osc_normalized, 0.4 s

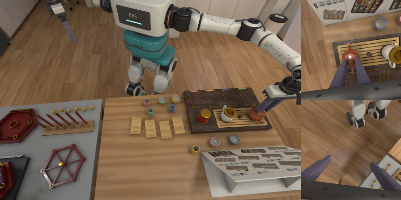R 325 -326 301, 0 0 -100, 51 86 0, 128. L 212 769 127, 0 1 -100, 51 -86 -1, 25. Base. Camera 793 468 783, -47 -29 -83, -48 88 -3

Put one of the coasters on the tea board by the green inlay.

[0.000, 0.000, 0.000, 0.000, 0.000, 0.000, -1.00, 0.009, -0.015, 0.106, 0.000, 0.000, 0.000, 0.01, 0.000, 0.000, 0.000]
